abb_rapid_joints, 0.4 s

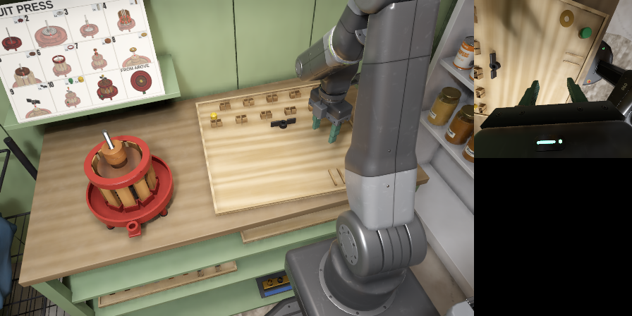R joints 4 29 106 1 46 -111, 439 -89 154, 0 1 -100, -96 -28 0, 57. Torso joints 544. Base. Camera -163 300 833, 64 -14 -75, -27 -96 -5
MoveAbsJ [4.0,28.7,105.7,0.8,45.7,-111.0], vmax, fine, tool0;
g_MoveTo 56.6;
Set_torso [544.4];
Set_base [0.0,0.0,0.0];

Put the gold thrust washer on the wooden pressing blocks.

MoveAbsJ [18.7,37.6,102.8,0.3,39.5,-123.8], vmax, fine, tool0;
